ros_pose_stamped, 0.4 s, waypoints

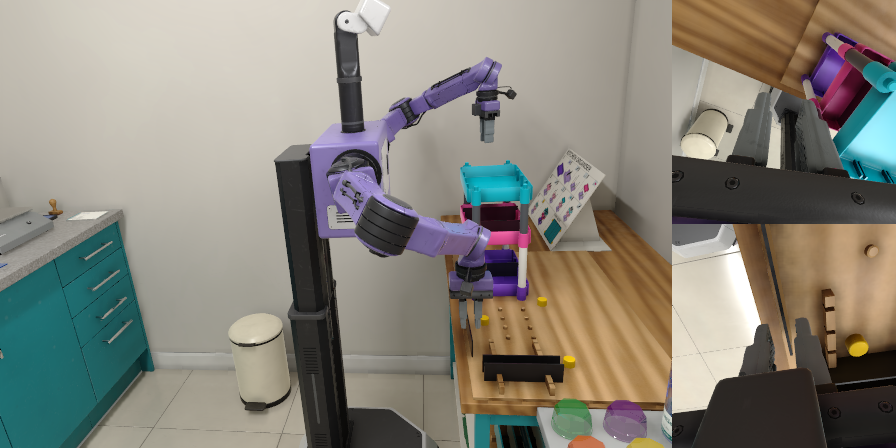R 330 -264 903, 0 0 -100, 100 0 0, 22. L 440 360 1218, 0 -1 -100, 24 -97 1, 25. Base. Camera 232 -1342 1550, -17 93 -33, 98 15 -9
right_pose: {position: {x: 0.3298, y: -0.2636, z: 0.9034}, orientation: {x: -0.706, y: -0.708, z: 0.001, w: 0.002}}
right_gripper: {position: 0.0217}
left_pose: {position: {x: 0.4398, y: 0.3599, z: 1.2177}, orientation: {x: 0.993, y: 0.120, z: -0.001, w: 0.003}}
left_gripper: {position: 0.0247}
base: {forward: 0.0000, left: 0.0000, turn_left: 0.000}

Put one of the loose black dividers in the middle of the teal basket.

right_pose: {position: {x: 0.3308, y: -0.2619, z: 0.8660}, orientation: {x: -0.703, y: -0.711, z: 0.001, w: 0.001}}
left_pose: {position: {x: 0.4399, y: 0.3606, z: 1.2174}, orientation: {x: 0.993, y: 0.120, z: -0.001, w: 0.003}}
